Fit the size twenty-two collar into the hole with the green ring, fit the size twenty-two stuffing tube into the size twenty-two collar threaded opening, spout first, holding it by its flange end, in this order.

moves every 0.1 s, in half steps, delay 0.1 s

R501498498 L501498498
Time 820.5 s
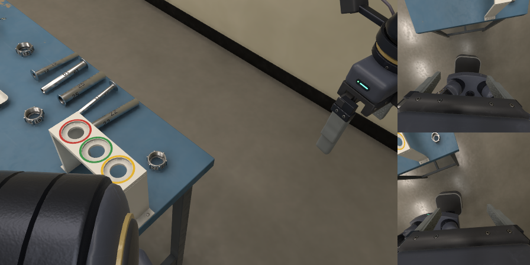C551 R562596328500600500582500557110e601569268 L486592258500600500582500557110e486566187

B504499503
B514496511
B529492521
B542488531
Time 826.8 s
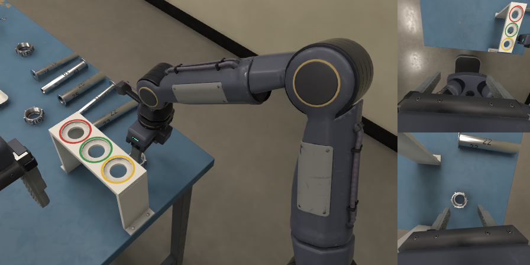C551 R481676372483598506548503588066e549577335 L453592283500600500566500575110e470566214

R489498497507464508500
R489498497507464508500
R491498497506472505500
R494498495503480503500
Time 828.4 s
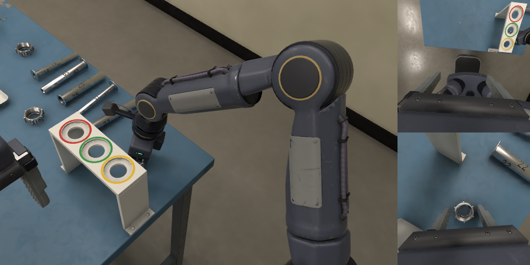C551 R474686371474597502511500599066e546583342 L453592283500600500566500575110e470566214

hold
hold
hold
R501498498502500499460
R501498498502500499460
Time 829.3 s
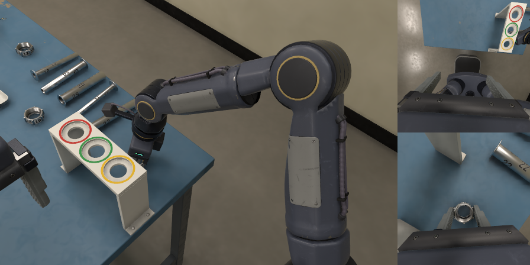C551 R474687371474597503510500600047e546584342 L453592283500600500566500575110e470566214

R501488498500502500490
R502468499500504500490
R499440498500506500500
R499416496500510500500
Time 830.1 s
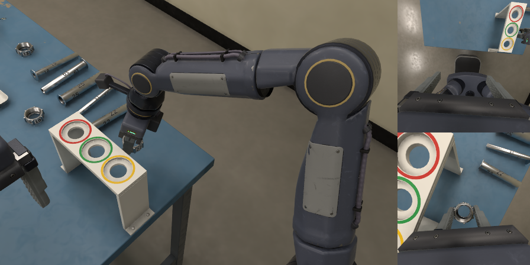C551 R473664370475597506523500597047e551577334 L453592283500600500566500575110e470566214

R488400483500530500500
R482412476500534500500
R479436471500536500500
R476456468500536500500
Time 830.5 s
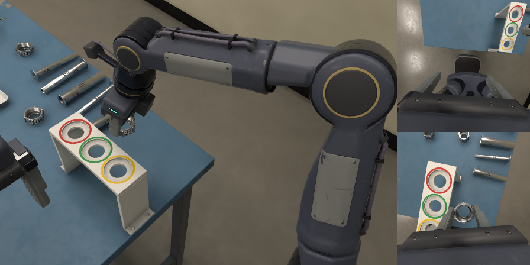C551 R470645366477597511545500589047e553573327 L453592283500600500566500575110e470566214

R475476466500536500500
R473490464500536500500
R472500463500536500500
R471506461500536500500
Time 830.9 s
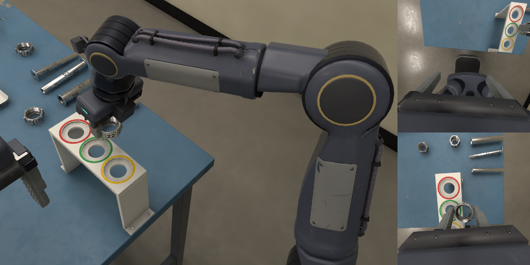C551 R464640360481597517567500575047e549571324 L453592283500600500566500575110e470566214

R477506465500532500500
R481504472500526500500
R488500483500516500500
R495500489500508500500
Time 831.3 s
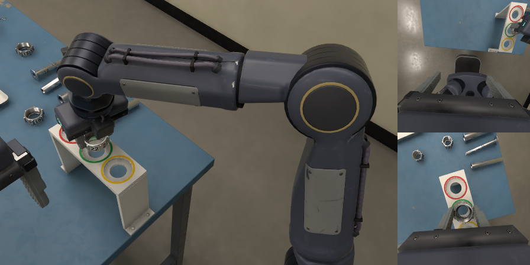C551 R459642353485597521581500559047e543571322 L453592283500600500566500575110e470566214

hold
hold
hold
hold
R502512499
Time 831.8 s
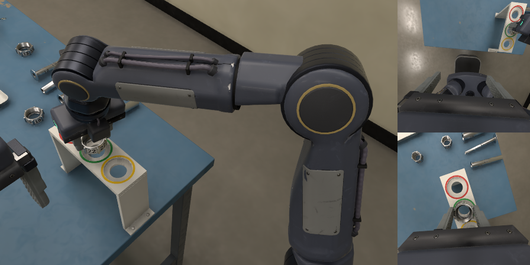C551 R459642353486597521582500558047e542571321 L453592283500600500566500575110e470566214

R504526499
R504528499
R504518499
R502508499
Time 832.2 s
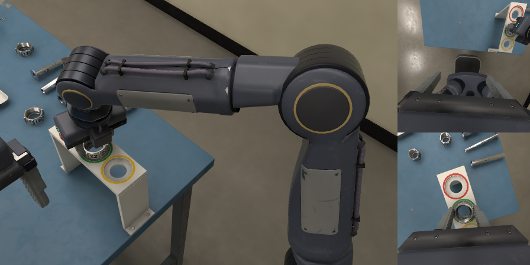C551 R459647353486597521582500558047e541572322 L453592283500600500566500575110e470566214

hold
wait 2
R502502499500500500515
hold
hold
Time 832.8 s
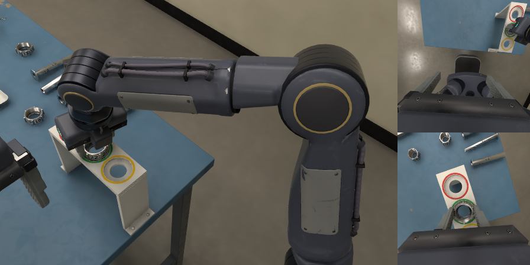C551 R459647353485597521582500558047e541572322 L453592283500600500566500575110e470566214

hold
hold
hold
R499488498
R499470498
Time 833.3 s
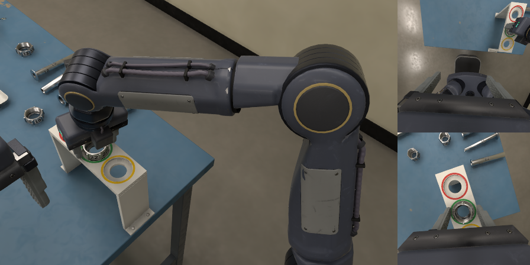C551 R459647353486597521582500558062e541572322 L453592283500600500566500575110e470566214

R497454505500508500500
R495446518498518501500
R491460532496528501500
R489482541496536501500
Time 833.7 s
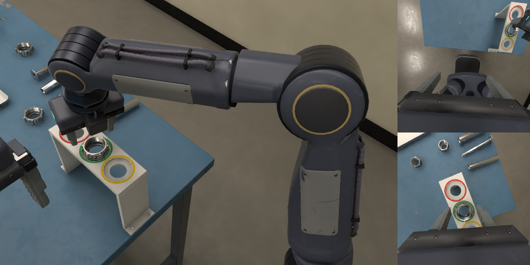C551 R458638355487597521586501551062e541572321 L453592283500600500566500575110e470566214

R488498543496540501500
R488504543496538501500
R487506541494538502500
R490508543494538500500
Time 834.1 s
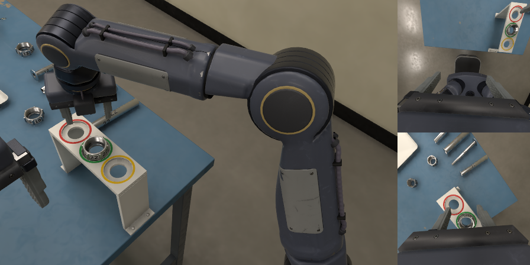C551 R455638365492598520597502526062e534575323 L453592283500600500566500575110e470566214

R488512543496538499500
R489516541496538501500
R489520539496538501500
R489524539494538502500
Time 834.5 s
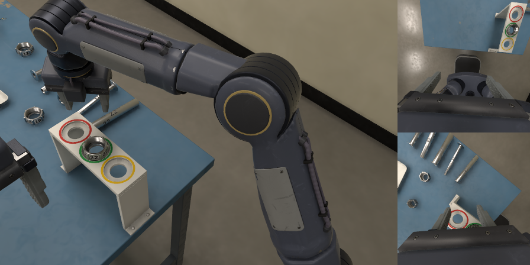C551 R453641374497598518600503498062e525580326 L453592283500600500566500575110e470566214

R489532539494538502500
R489538541496540501500
R491544538496538501500
R490552536496538501500
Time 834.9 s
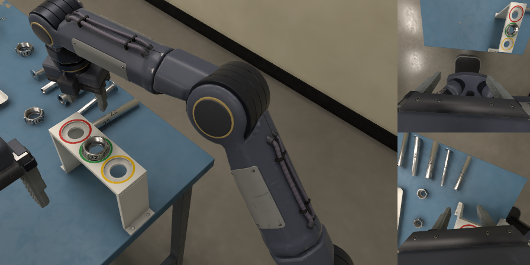C551 R450648382501599514595503470062e517588331 L453592283500600500566500575110e470566214

R492560536494538502500
R491564534494538502500
R492568536496540501500
R490568535496538501500
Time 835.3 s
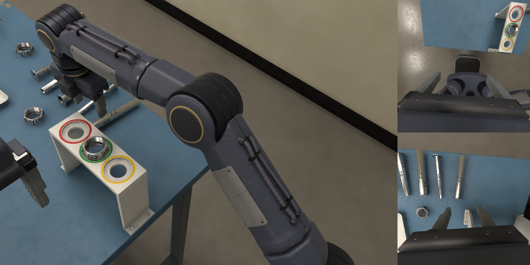C551 R448661390504599509583502445062e510599336 L453592283500600500566500575110e470566214

R492560530496532501500
R495548525496526501500
R496526514498518501500
R500514506
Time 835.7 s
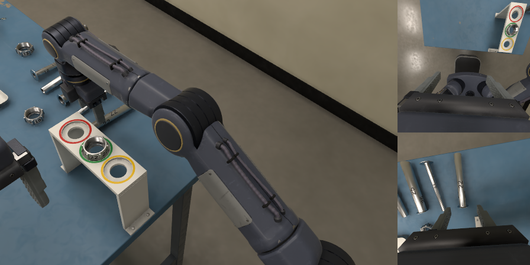C551 R446673396506600505569500428062e504612342 L453592283500600500566500575110e470566214

hold
R502500499
hold
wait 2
R504516499500496500490
